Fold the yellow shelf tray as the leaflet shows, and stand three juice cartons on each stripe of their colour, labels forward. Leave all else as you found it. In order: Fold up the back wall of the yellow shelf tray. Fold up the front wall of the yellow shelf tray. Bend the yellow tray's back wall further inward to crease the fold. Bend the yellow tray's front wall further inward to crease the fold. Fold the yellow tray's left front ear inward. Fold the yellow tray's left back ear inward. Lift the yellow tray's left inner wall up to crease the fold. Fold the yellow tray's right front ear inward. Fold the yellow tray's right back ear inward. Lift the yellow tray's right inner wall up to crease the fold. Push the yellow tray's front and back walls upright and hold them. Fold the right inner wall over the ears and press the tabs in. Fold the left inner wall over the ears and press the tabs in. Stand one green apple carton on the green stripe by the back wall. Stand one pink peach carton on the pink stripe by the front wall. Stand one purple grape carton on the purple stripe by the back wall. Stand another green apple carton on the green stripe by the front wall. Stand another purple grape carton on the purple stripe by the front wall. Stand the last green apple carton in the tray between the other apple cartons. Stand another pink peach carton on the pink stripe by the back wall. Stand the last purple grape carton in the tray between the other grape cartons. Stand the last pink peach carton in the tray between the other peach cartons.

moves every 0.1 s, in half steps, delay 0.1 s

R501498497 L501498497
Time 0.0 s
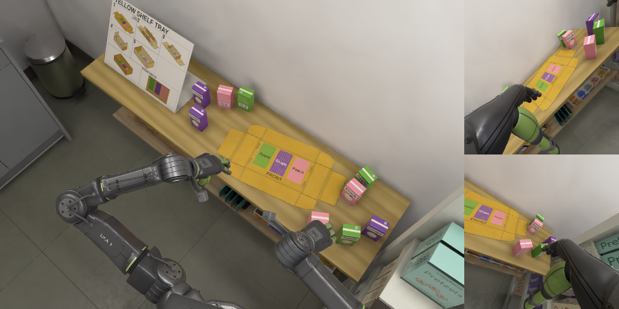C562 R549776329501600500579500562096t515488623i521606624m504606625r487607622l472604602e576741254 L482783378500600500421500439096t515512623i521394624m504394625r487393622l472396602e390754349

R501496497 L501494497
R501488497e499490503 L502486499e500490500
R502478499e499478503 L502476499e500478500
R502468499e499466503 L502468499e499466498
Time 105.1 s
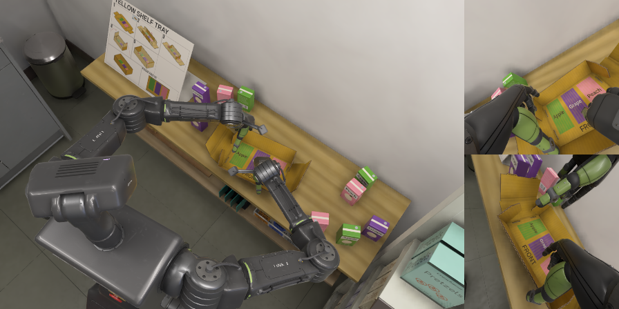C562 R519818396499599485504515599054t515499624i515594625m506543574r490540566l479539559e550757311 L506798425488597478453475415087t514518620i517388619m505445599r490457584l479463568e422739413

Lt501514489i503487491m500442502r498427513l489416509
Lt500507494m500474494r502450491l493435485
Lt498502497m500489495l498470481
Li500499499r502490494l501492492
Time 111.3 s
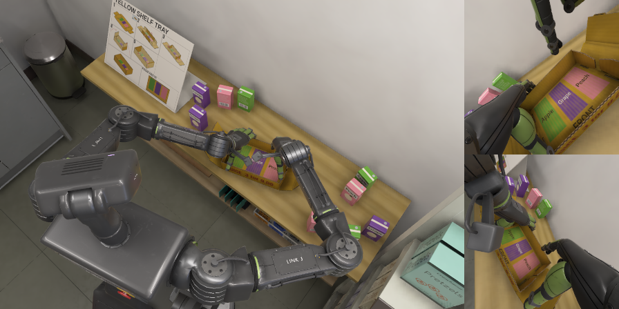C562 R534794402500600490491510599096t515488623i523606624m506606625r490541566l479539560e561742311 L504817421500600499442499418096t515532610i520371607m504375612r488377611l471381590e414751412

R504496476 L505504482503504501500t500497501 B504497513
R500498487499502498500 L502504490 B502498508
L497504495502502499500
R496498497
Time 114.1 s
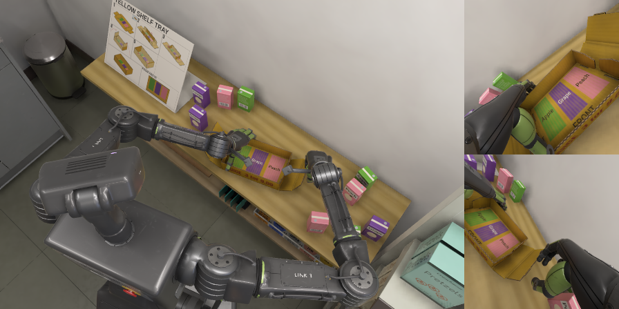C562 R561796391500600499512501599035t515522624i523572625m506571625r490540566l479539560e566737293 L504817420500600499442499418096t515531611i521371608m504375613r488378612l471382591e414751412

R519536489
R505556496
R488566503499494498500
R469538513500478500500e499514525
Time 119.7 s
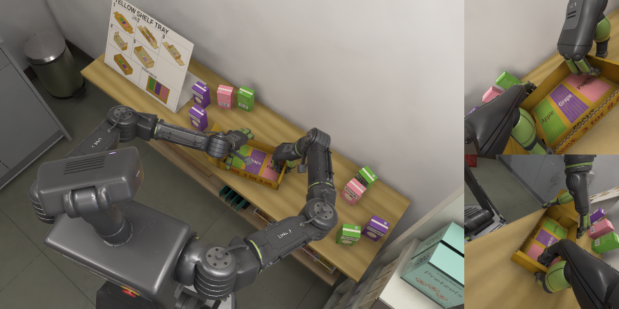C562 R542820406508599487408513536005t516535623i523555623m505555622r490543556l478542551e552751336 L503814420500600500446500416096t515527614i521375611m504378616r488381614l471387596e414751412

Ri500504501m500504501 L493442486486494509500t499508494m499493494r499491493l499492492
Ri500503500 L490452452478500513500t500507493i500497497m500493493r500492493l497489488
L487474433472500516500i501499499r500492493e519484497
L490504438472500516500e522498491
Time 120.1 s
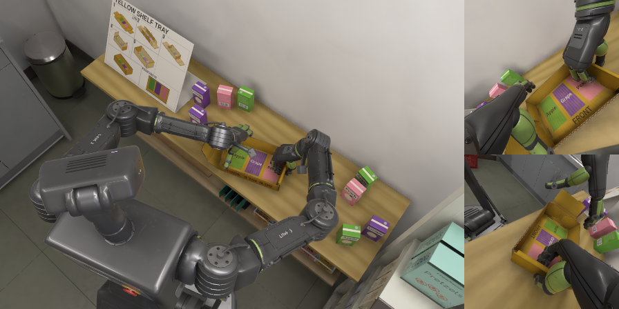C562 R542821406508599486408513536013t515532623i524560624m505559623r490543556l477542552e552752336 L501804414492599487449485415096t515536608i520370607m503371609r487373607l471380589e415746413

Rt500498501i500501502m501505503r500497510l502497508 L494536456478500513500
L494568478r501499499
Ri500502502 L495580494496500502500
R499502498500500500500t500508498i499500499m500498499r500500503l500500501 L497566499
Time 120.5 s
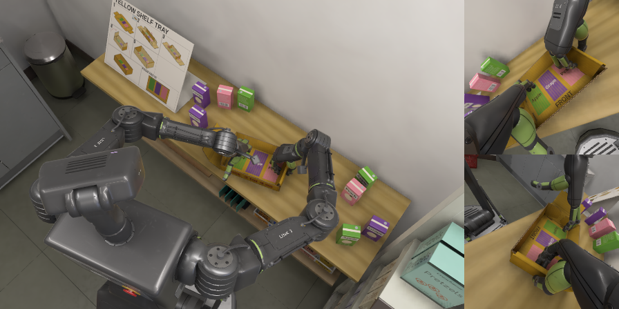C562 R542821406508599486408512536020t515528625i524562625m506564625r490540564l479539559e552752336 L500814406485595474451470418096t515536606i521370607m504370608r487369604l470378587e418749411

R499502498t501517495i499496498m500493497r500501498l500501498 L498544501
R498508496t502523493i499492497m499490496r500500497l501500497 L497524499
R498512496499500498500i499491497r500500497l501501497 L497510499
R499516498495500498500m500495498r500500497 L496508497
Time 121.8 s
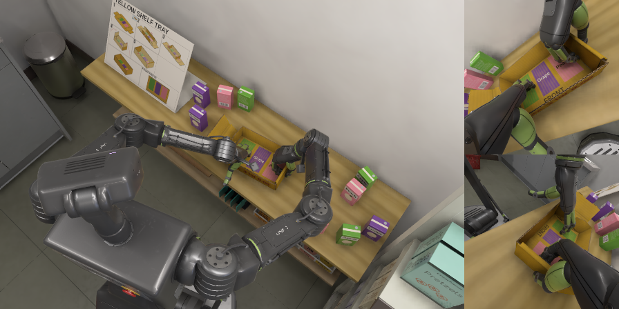C562 R542825406509598482408516536005t518536623i523557623m506555622r490545559l478541552e549753340 L500823406486596476451473417096t515536606i521370607m503366606r488369604l470378587e419755408

R496526497m499491495 Lm502510506
R498526496t503536481i498487495m499490495 Lm502509505
Rr500499499
Rl500501500
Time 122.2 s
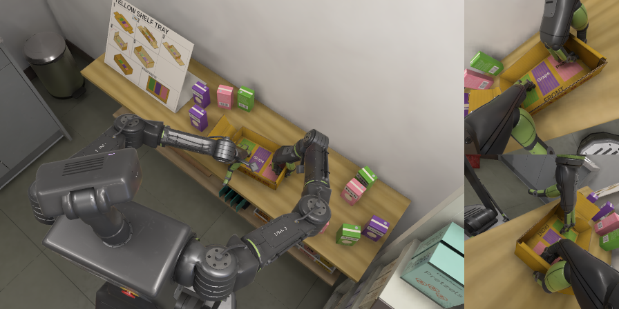C562 R542825406510598482408516536003t518536623i523555622m505552621r490545558l478541551e548753340 L500823406486596476451473417096t515536606i521370607m505369608r488369604l470377586e419755408

Lm501507504
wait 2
R498534496t502533483i498489496m501492496 Lm500507504
R498542496t501529487i498492497m501495498
R497544495t500525490i499494498m501497499
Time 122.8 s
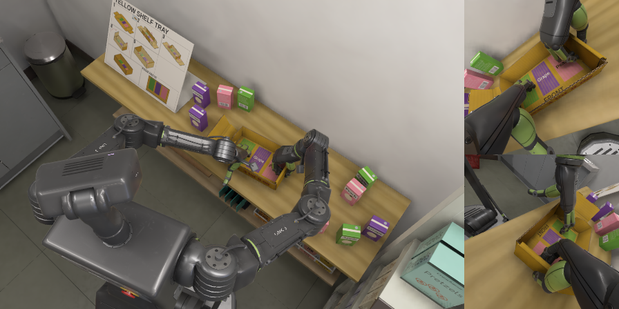C562 R542825406509598482408515536003t519535623i523554622m506552621r490545558l478542551e548754340 L500823406486596476451473417096t515536606i521370607m505370608r488369604l470377586e419755408

R500544496t499523491i499496499m500498499 Lm500506504
Rt499522492i499497500m500499500r500499499
Rt499521493i499498501m500500501
Rt499520493i499499501m500501501r500499499 Lm500505503
R502542495t499520493i500500501 Lm500504503
Rt499523491i500499500m500500501r500499499
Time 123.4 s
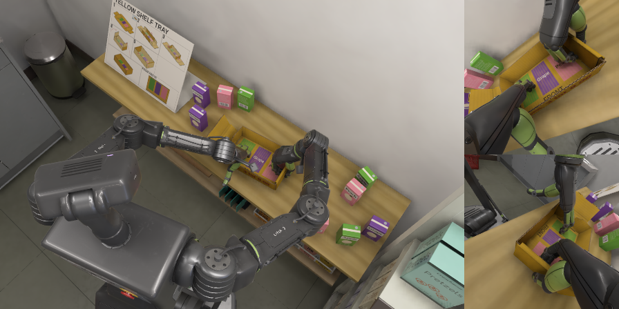C562 R542826406508598482408514536004t518533624i522552621m506551620r490544557l478542551e548754341 L500823406486596476451473417096t515536606i521370607m505371609r488369604l470377586e419755408

R502538495t501534484i499493498m499495498 Lm499504503
R502532495t502538481i498492497m499494497 Lm499504502
Rt502539480i498491497m500493497 Lm499503502
Rr500499499
Lm500502502
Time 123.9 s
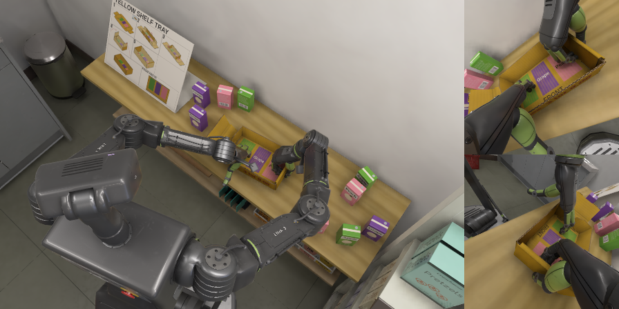C562 R542826406509598482408515536003t518534624i522552621m505550620r490544557l478542551e548754340 L500823406486596476451473417096t515536606i521370607m504372609r488369604l470377586e419755408

hold
Lm500501502
hold
R502534495t502536482i499492497m498495497 Lm500501501
R502538495t500530487i499495499m498498499 Lm500501501
R502544495t500525490i499498500m499500500 Lm500500501
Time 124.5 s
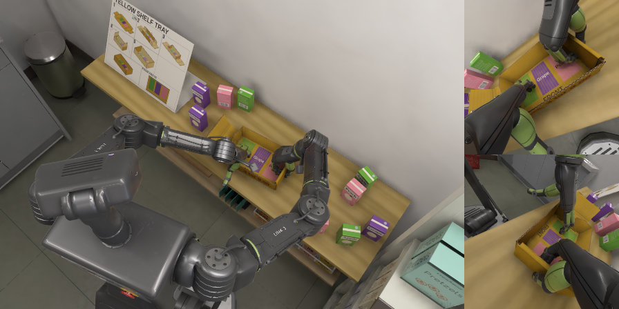C562 R542826406509598482408515536003t519534624i522552621m506550620r490544557l478542551e548754341 L500823406486596476451472417096t515536606i521370607m504371609r488369604l470377586e419755408

Rt499522492i500499501m500501501
Rt499520493i500501502m500503502
R504544494t499519494 Ll500498497
Rt499518495i500502503m500504503
R504544494t498517495 Lm499501501
R504544494497500499500i500503503m501505503
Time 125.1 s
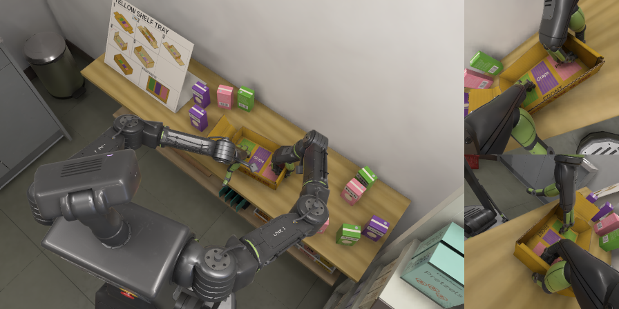C562 R541826406508598483408514536004t518532624i522551621m505550619r490544556l478542551e547754341 L500823405486596476451472418096t515536606i521370607m504370608r488369604l470377586e419755408

Rt498517495i500504503
Rt499516495
hold
hold
Ri501505503
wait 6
R499518494499516498500t499512497i500504503m500504503
R494494492501530497500t500504499i500501501m500501501e535490454
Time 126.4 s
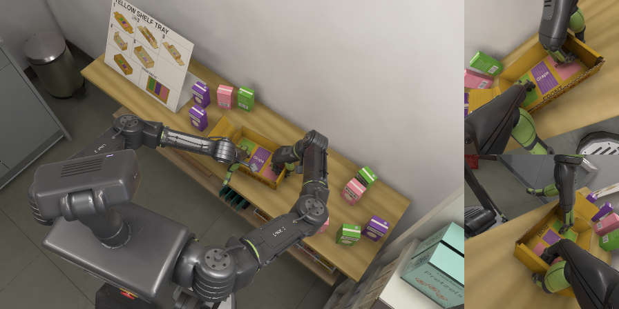C562 R541826406509598482409515538004t518531624i522551621m506550619r490543556l478542551e547754341 L500823405486596476451472418096t515536606i521370607m504370608r488369604l470377586e419755408

R494486492504524498500t500499500i500500499m500500499 Lm500500501
R496482495508508498500t501497500i500502499m500502499
R494470496510500493500
R492464497512498488500i500501500
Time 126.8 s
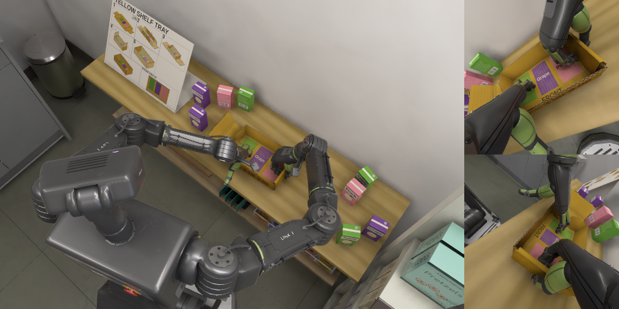C562 R541824405509598484414516549011t518528625i522554621m506553620r490543556l478542551e553752333 L501823406486596476451473417096t515536606i521370607m504368607r488369604l470377586e419755408

R494478496 Lm499503503
Rt500501499m500499499
R500498500i500498499 Lm498505504
Rt500502499m500498499
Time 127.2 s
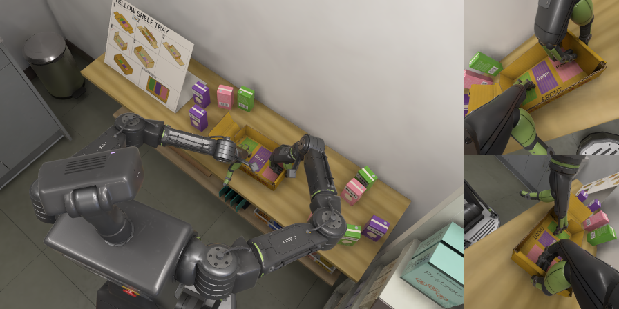C562 R540820405514598488415518549014t518527624i523556622m506555620r490543556l478542551e556750329 L500823406486596476450472418096t515536606i521370607m505367607r488369604l470377586e419755408

Ri500497499m500498499 Lm498505504
Lm498506504
Ri500497499m500498499
Rt500502500i499497498
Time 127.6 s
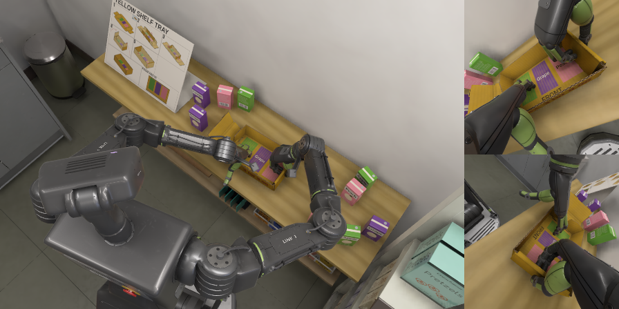C562 R540820405513598488415518549013t518527624i523555622m506554620r490543556l478542551e556750330 L500823406486596476450473418096t515536606i521370607m504368607r488369604l470377586e419755408

R499496498500502500500t497504500i501508503m500507505r500497510l501497509 Lm498507504
R499496498500514500500t497509498i500507503m500506504r500497508l501497507
R499498498501526502500t498513497i500502502m500502502r500499504l501499503
R499500498500520504500t500512497m500495498r500500497l500500498 Lm499506504
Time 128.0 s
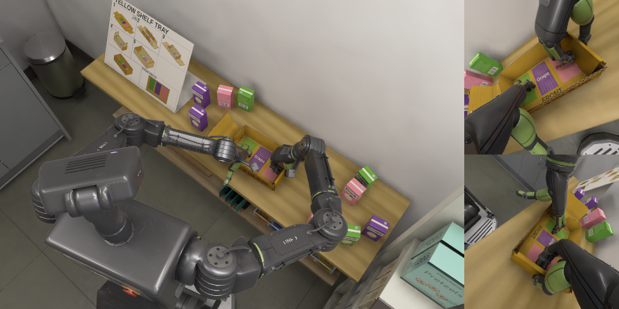C562 R541820405512598487419517556016t516530624i523561624m506560624r490540564l479539558e556750329 L500823406486596476450473418096t515536606i521370607m503369608r488369604l470377586e419755408

R499500498500508509500i500496499m500492497
R498502501499502512500t502509498i500497499m499492497r500500497l500501498 Lm501505504
R498506501496500511500r500501497l501501498
R498510501495502509500m499493497l501501498 Lm502505503
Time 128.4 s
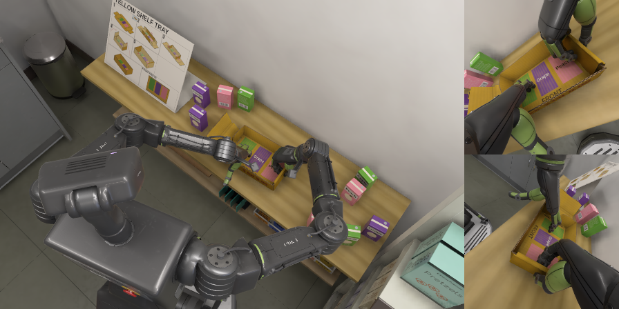C562 R541820405504599486422512561008t516534623i523557623m506557623r490541560l478540555e557751327 L500823406486596476451473417096t515536606i521370607m502370608r488369604l470377586e419755408

R497514499494502505500i500499500r500501497l500501498
R499516498493500504500l500500498
R501520497494500505500t502509497m500496498r500501498l500501498 Lm502504503
hold
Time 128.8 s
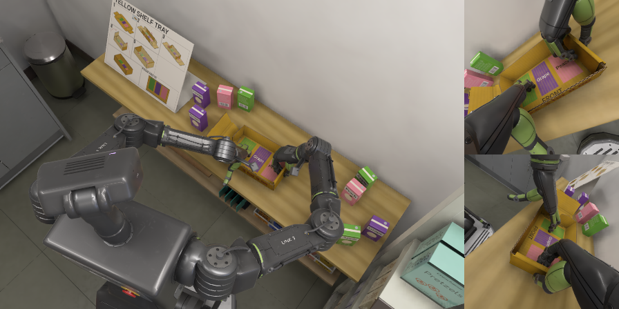C562 R541821405500598483421511561007t516533624i523556623m505554622r490542556l478541552e555752330 L500823406486596476451473417096t515536606i521370607m503370608r488369604l470377586e419755408

Rt500513496m500501501
hold
hold
R501516497496502502500t500512497m500499500
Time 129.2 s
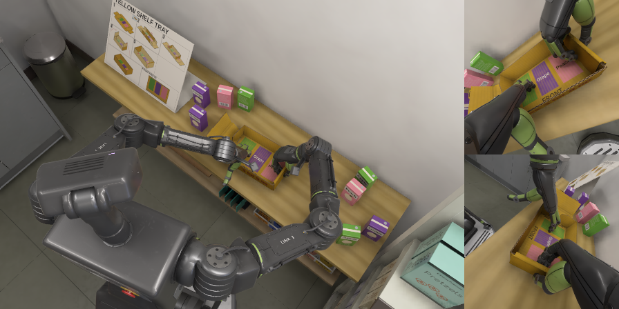C562 R541821405500598482421511560008t516533623i523556623m506555622r490543555l478542551e554753331 L500823406486596476451473417096t515536606i521370607m504370608r488369604l470377586e419755408

R501518497
R500526496m500500501 Lm502505503
R502536495
R502536495
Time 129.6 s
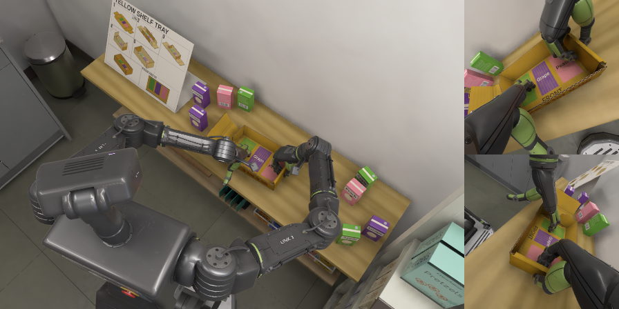C562 R541822405500598482421511561009t516532624i523556623m506555622r490543554l478542551e554753331 L500823406486596476451473417096t515536606i521370607m504370608r488369604l470377586e419755408

hold
hold
R503538492
R503544492t501523492i499495499m500495498r499500504l500500501 Lm501504503
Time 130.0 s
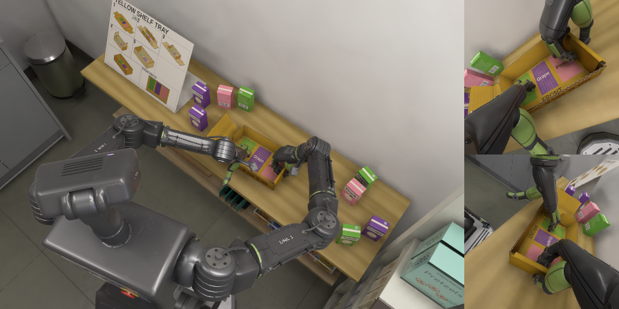C562 R541822405501599483421511561010t517531624i523556623m506555623r491543553l478542551e554753331 L500823406486596476451473417096t515536606i521370607m504370608r488369604l470377586e419755408

Rt503536484i498489496m500489494
R505542491t504540480i498488495m499487493
Rt504541480i498489495m499487493r499500504
Rt504541479
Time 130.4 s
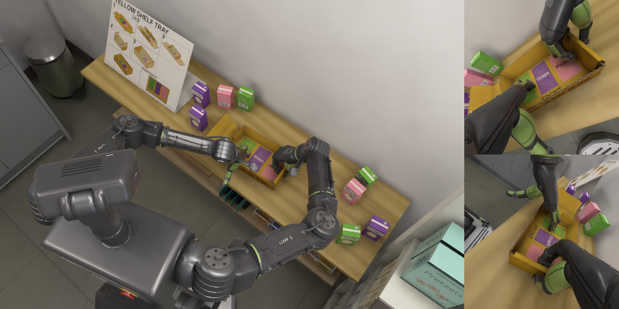C562 R540823406502599484421511560006t517531624i522552622m504553622r491543552l478542551e554753331 L499823406486596476451472417096t515536606i521370607m505369608r488369604l470377586e419755408

hold
Rl500500499 Lm500506504
hold
Rt503538482i499492496m500491495r499501504
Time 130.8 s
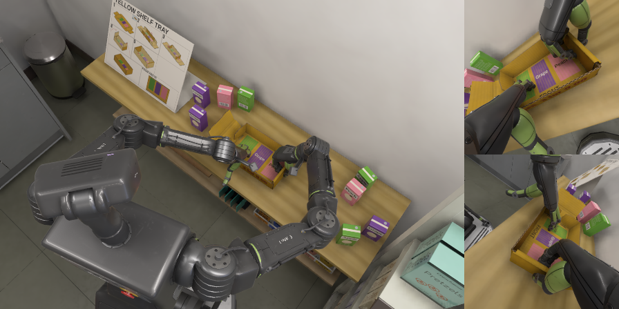C562 R541823406502599484421512560003t517532624i521551622m505551621r491543552l478542551e553753332 L500823406486596476451472417096t515536606i521370607m505369608r488369604l470377586e419755408

R503542488t502531487i500496498m500495497 Lm499506504
R503544488t501526490i500498499m500497498
Rt500523492i500499500m500498499 Lm499507504
Rt500521493i500501500m500499499
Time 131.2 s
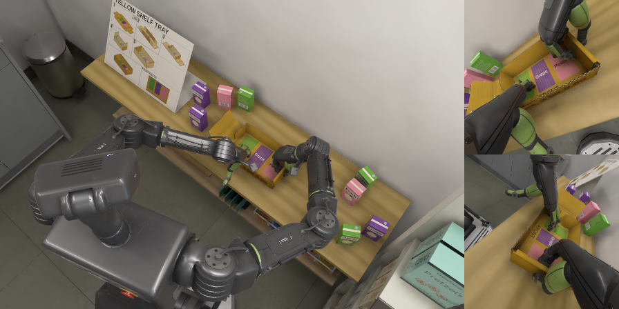C562 R541823406502599484421512560004t517532624i522551622m505551622r490543552l477542551e553753332 L500823406486596476451472417096t515536606i521370607m505369608r488369604l470377586e419755408

Rt500519494m500499500 Lm499507503
R502544486t500518494i501501500m501500500
Rt500517495i501501501 Lm499507503
hold
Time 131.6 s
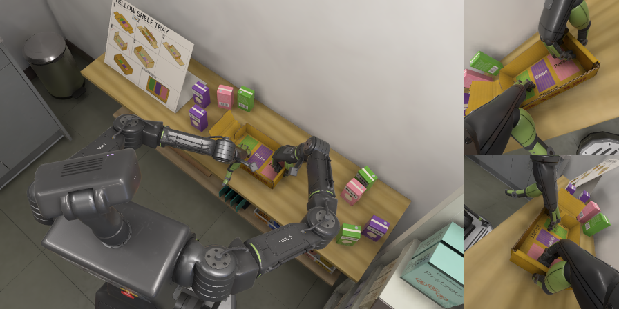C562 R541823406502599484421512560006t517532624i522553622m506552622r490543552l477542551e553753332 L500823406486596476451472418096t515536606i521370607m504371608r488369604l470377586e419755408

Rt499516495i500501500
Ri500501500m499500500 Lm500504503
hold
R502544486t499514497i500502501m500501501 Lm500503503
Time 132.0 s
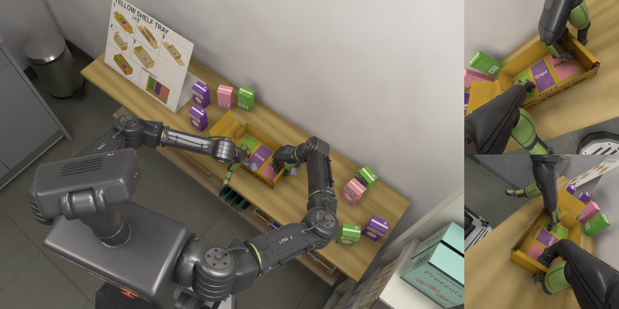C562 R541823406502599484421511561007t517531624i523554623m506552622r490543552l477542550e553754332 L500823406486596476451472418096t515536606i521370607m504372608r488369604l470377586e419755408

R503546488t499512497i500502501m500502501
R503548488t499511497i500502501 Lm500502503
Rm500502501 Lm500502502
R504546485t499511497i500501500
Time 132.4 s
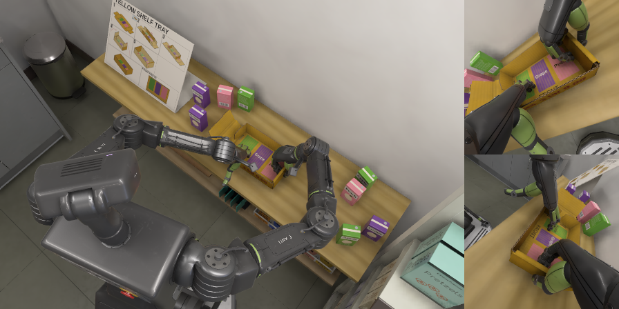C562 R540823407502599484421511561011t517530624i523556624m506554623r490543551l477542550e553754332 L500823406486596476451472418096t515536606i521370607m504371609r488369604l470377586e419755408

Ri500501500 Lm500502502
Rt499511498l501500501
Rt499511498m500501500 Lm500501502
R504502503500500500500i500501500r499500505 L504502503500500500500m500501501
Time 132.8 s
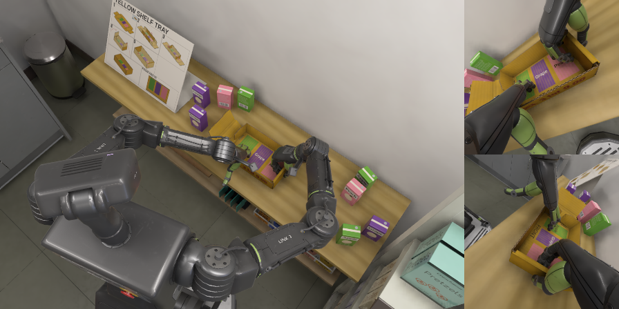C562 R540824407502599484421511561012t517529625i523557624m506555624r490542551l478542551e553754332 L500823406486596476451472417096t515536606i521370607m504371609r488369604l470377586e419755408

Rr499500505 Lm499501501
L500500500
Rr500500503
hold
